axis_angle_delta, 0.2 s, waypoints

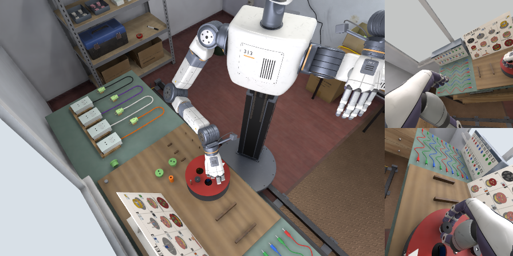R 442 -23 107, -6 2 -100, 81 59 -3, 18, tips 15 31 124, 25 64 125, 6 63 124, -10 43 56, -22 42 51. L 250 300 568, 0 0 -100, -100 0 0, 96, tips 15 12 123, 21 -106 124, 4 -106 125, -13 -107 122, -28 -104 102. Base. Camera 908 164 1177, -49 -32 -81, -46 89 -7

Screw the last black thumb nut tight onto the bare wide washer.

right position: 0.0 0.0 -0.4; gripper: 0.4; thumb: 0.2 1.8 -0.6; index: -0.2 -1.0 -0.3; middle: 0.0 -0.7 -0.3; ring: 0.0 0.0 0.0; little: 0.0 0.0 0.0
left position: 0.0 0.0 0.0
base: 0.1 0.0 0.0
